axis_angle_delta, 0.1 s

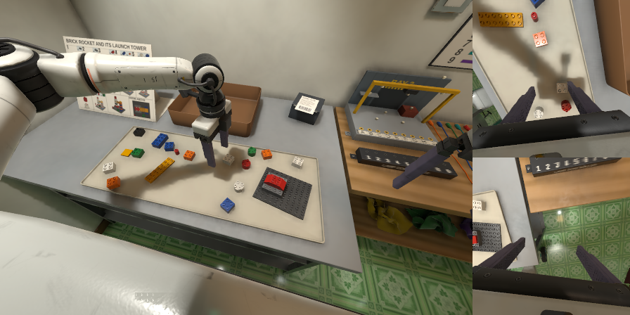R 400 -359 167, 0 0 -100, -29 -96 0, 128. L 471 164 76, 0 -1 -100, 99 -17 0, 80. Base. Head 14 52. Camera 143 19 499, 60 15 -78, 25 -97 0

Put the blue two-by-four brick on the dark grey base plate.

right position: 0.0 0.0 0.0
left position: 1.2 5.9 0.2; rotation: 0.31 0.08 0.95 1.6
base: 0.0 0.0 0.0
